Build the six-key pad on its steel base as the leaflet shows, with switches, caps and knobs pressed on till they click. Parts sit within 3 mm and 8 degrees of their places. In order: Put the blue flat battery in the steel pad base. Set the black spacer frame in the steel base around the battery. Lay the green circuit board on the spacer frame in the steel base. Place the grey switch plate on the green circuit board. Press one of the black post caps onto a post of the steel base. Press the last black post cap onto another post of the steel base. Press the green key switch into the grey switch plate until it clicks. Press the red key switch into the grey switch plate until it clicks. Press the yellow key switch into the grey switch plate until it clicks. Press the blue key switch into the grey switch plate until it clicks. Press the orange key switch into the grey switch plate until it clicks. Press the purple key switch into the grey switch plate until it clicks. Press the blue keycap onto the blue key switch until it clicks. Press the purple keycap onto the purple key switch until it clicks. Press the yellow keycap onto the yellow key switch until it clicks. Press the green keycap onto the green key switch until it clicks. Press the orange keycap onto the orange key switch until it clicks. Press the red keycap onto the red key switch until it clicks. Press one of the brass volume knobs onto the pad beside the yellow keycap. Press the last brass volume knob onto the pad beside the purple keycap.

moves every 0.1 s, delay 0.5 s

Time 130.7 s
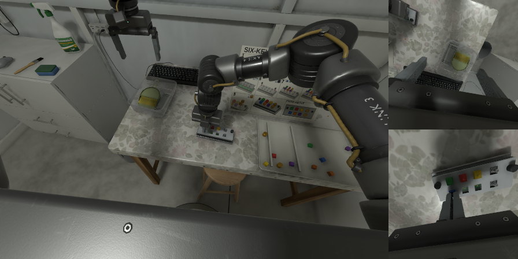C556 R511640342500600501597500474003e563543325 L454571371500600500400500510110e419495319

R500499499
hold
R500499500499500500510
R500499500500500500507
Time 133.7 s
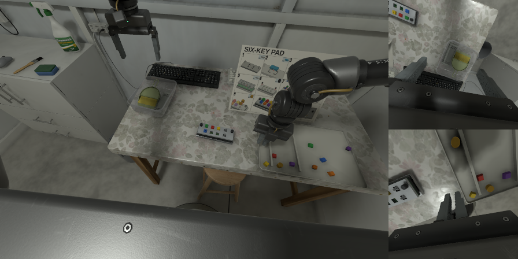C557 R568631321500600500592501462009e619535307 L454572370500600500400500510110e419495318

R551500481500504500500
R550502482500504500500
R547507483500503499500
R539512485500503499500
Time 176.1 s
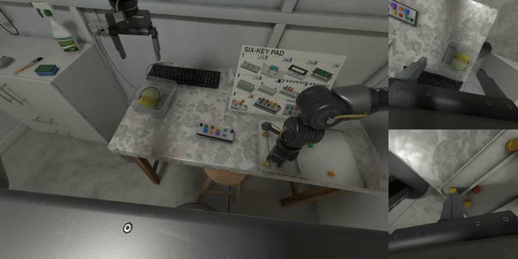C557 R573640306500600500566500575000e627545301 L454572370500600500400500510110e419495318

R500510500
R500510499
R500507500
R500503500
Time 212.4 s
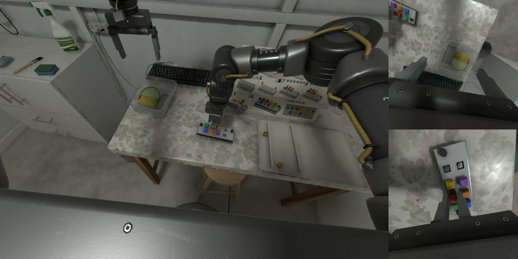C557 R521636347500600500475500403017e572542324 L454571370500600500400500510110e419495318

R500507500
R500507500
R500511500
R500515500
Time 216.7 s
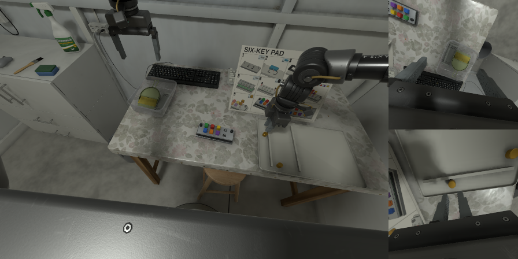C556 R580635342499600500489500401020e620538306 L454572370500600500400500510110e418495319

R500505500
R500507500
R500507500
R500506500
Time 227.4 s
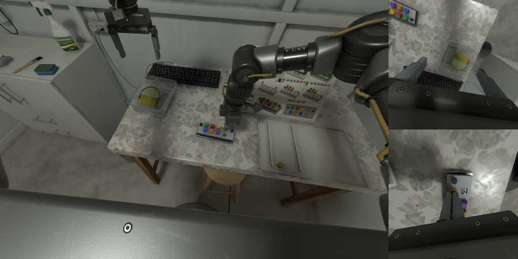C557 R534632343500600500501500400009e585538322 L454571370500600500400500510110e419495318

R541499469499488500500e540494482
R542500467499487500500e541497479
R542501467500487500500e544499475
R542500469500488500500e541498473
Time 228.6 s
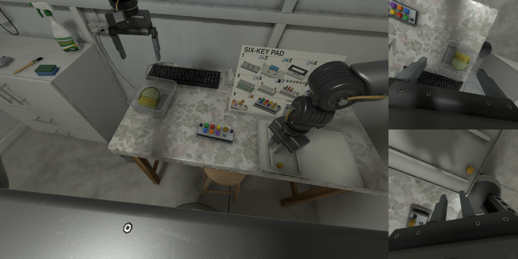C556 R576628312500600500543500410027e627532299 L454572370500600500400500510110e419495318

hold
hold
hold
R500507500
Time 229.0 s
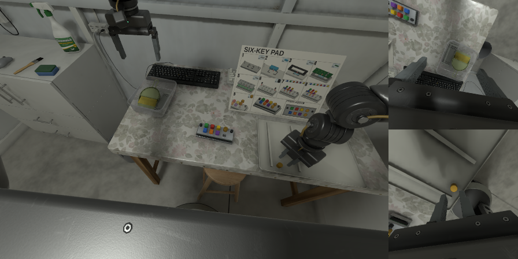C556 R586636305500600500555501416027e638539289 L454571370500600500400500510110e418495319

R500515501499500499500e495507507
R500519501
R500519500500500500500
R500514499
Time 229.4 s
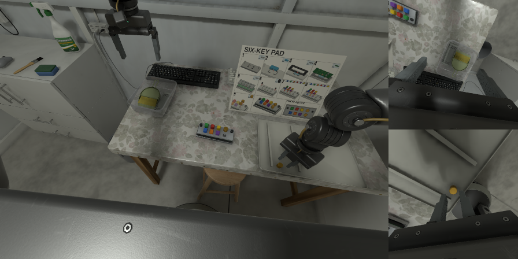C557 R587638304500600500556500417027e639541289 L454572370500600500400500510110e419495318

R500509499
hold
hold
hold
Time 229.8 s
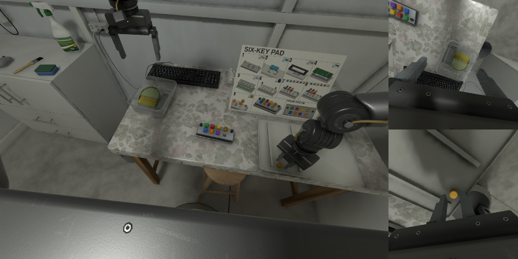C557 R587644305501600499556499417027e637544291 L454571370500600500400500510110e419495318

R500500500500500500473
hold
hold
hold
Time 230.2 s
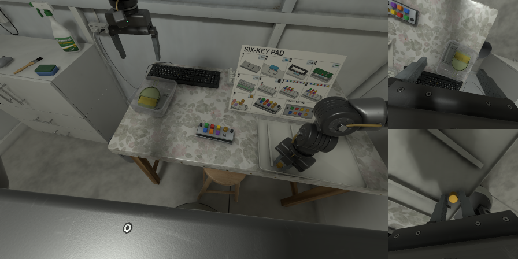C556 R587647305500600500556500417027e637547291 L454571370500600500400500510110e419495318

hold
hold
R500491500
R498480501500498500500
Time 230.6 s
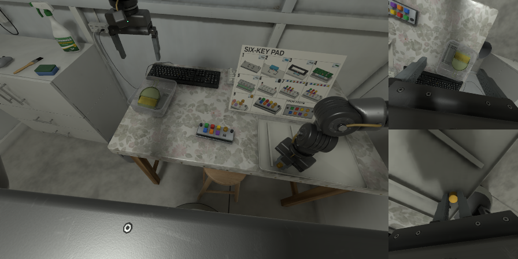C556 R587647305500600500556500417019e637547291 L454571370500600500400500510110e419495318

R493469504500494500500
R485465508500489500500
R471470517500485500500e476474523
R460480524500484500500e463480534
R452490530500483500500e455488539
R450497530500483500500e452496537
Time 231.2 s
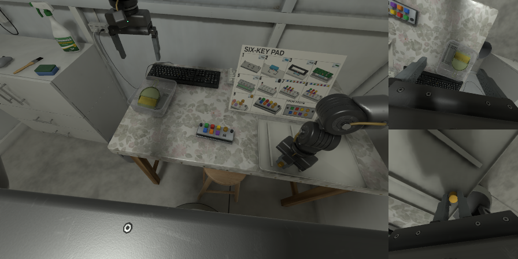C557 R587643305500600500556500417018e637544290 L454571370500600500400500510110e419495318

R450500530500483500500e453498533
R451500530500483500500e453498529
R452500529500484500500
R452500529501484501500
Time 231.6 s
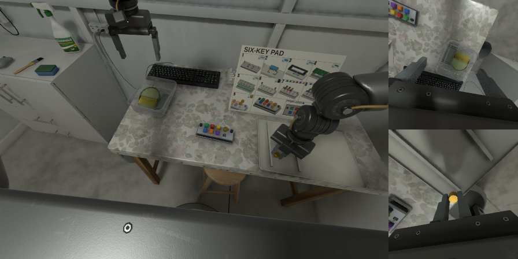C556 R576632311500600500571500430018e628535299 L454571371500600500400500510110e418495319

R455503527501485501500
R461506523501486500500
R473510516500490500500
R484512510500493500500
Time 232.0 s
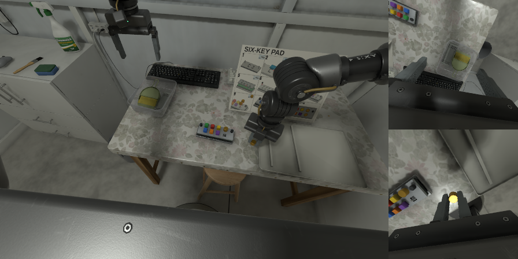C557 R556631324500600499586499449018e608533313 L454571370500600500400500510110e419495318

R494508504
hold
hold
hold
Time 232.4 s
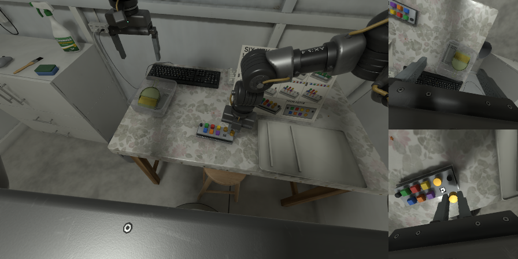C557 R537632334500600500595500469018e589535321 L454572370500600500400500510110e419495318

R500500500
R501502500
R501504499500500501500
R501506499
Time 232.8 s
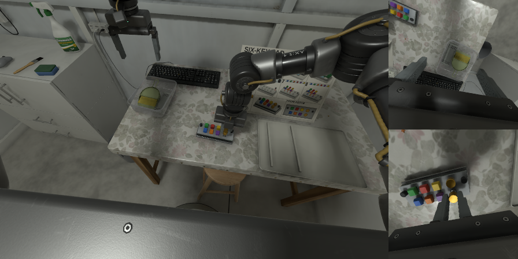C557 R533636337500600500597500475018e584538322 L454572370500600500400500510110e419495318

R500506500
R500506500
R500505500
hold
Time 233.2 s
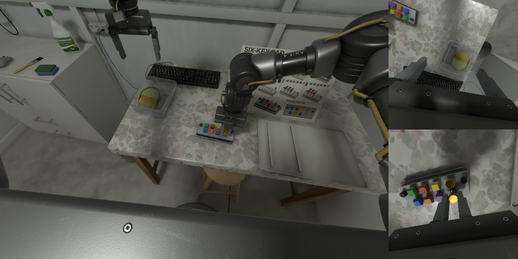C557 R533636337500600500597500475018e584538322 L454572370500600500400500510110e419495318

hold
hold
R500502500
R500504500
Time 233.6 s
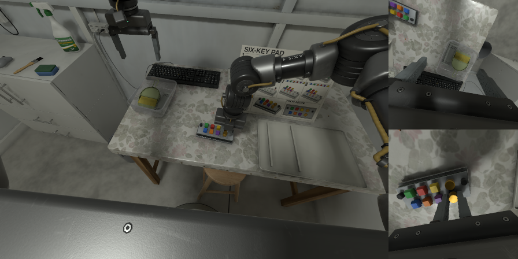C557 R533639337499600500597500475018e585540322 L454571370500600500400500510110e419495318

R500502500
R500500500
hold
hold
hold
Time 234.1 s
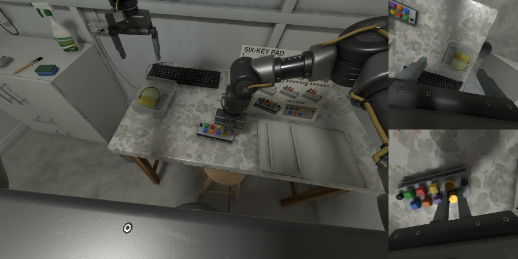C556 R533639337499600500597501475018e585541322 L454571370500600500400500510110e419495318

R500500499501500500510
R500500499501500500503
R500500500500500500500
hold
hold
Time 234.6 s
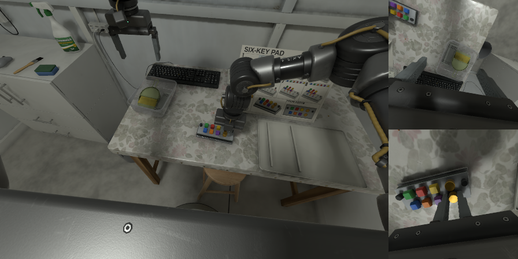C557 R533639337499600500597500475018e585541322 L454572370500600500400500510110e419495318

hold
hold
hold
R501496500
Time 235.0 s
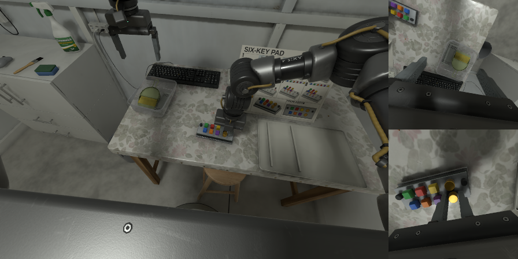C557 R533639337499600501597501475021e585541322 L454571370500600500400500510110e419495318

R500492500
R500490499e499489499
R500490499
R500491499
R499494499
hold
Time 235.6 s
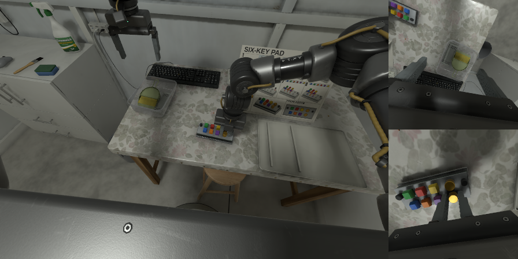C557 R533639337500600500597501475021e585540322 L454571370500600500400500510110e419495318

R500499500
hold
hold
R500500500500500500478
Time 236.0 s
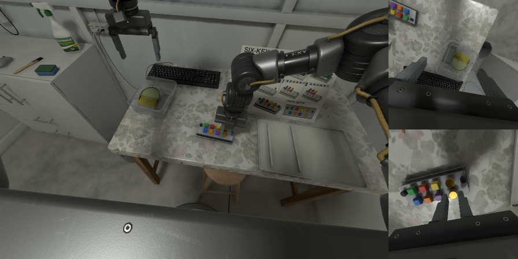C556 R533635337500600500597501475021e585537322 L454572370500600500400500510110e419495318

hold
hold
hold
hold
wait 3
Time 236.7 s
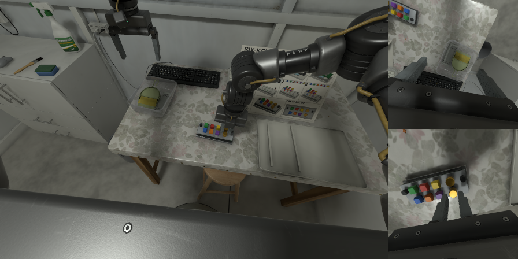C557 R533634337500600500597501475020e585536322 L454572370500600500400500510110e419495318

R500504500
R500508500
R500509499
R500508499
R500510500
R500515500
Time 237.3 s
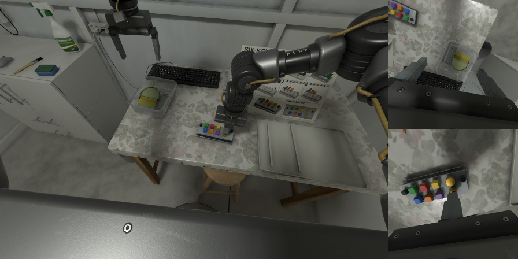C557 R533634337500600500597501475000e585536322 L454572370500600500400500510110e419495318

R500516500
R500514500
R500506500
R500498500
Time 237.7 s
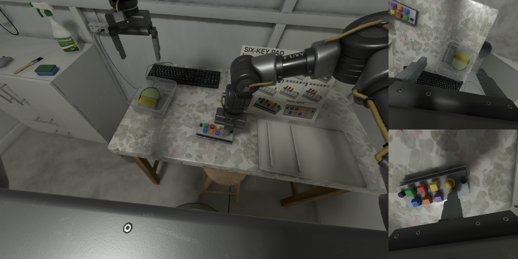C557 R533637337500600500597501475000e585539322 L454572370500600500400500510110e419495318

R500496500
hold
hold
R500499499
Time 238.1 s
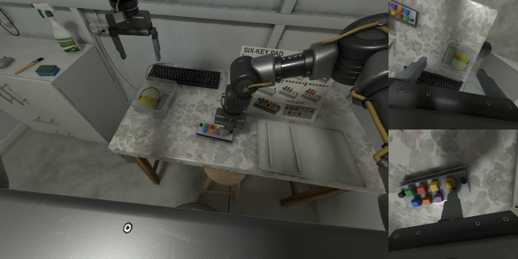C556 R533638338500600501597501475000e585539323 L454572371500600501400500510110e419495320

R500498500500500500535
R500490500
R500480500
R500469498
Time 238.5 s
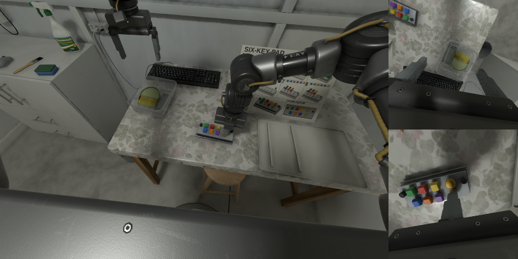C557 R533636337500600500597500475000e585538322 L454572370500600500400500509110e419495318

R500462496
R500461490
R499464483e502472492
R498470477e502474492
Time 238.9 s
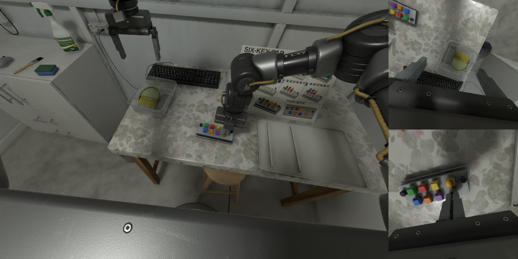C557 R533635337500600500597500475010e585537322 L454572370500600500400500510110e419495318

R498476475
R498483480
R499490488
R499496494
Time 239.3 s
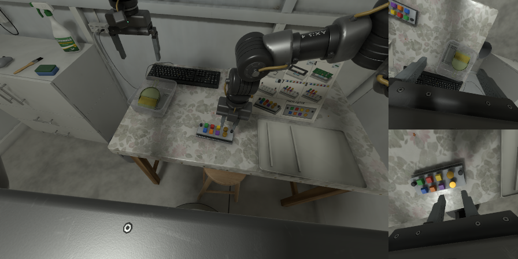C557 R533620335500600501597501475035e587527320 L454572370500600500400500510110e419495318

R500499498
hold
hold
hold
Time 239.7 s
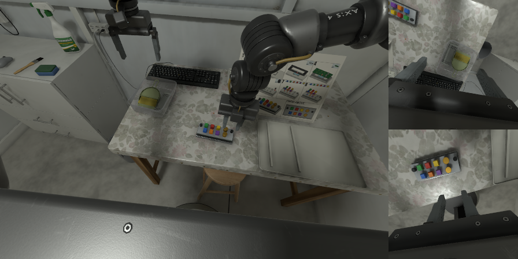C556 R532610326500600501597501475035e588519317 L454572371500600500400500510110e419495319

hold
hold
hold
hold
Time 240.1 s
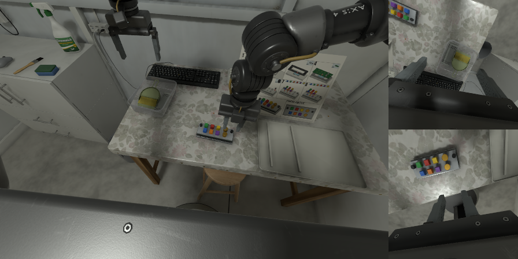C557 R532609324500600500597500475035e589518316 L454572370500600500400500510110e419495318

hold
hold
hold
hold
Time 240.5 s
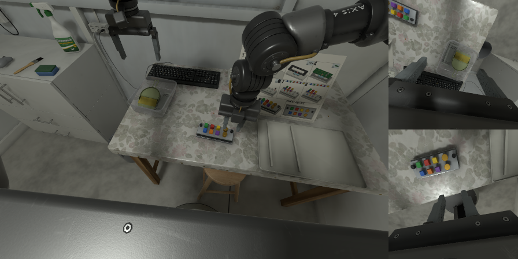C557 R532609324500600500597500475035e589518316 L454572370500600500400500510110e419495318

hold
hold
hold
hold
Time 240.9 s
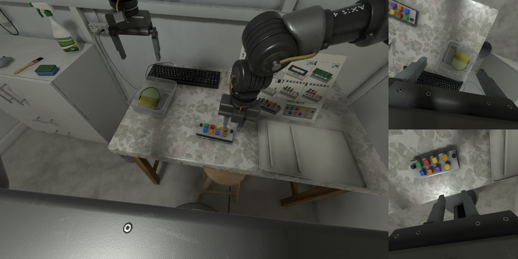C557 R532609324500600500597500475035e589518316 L454572370500600500400500510110e419495318

done
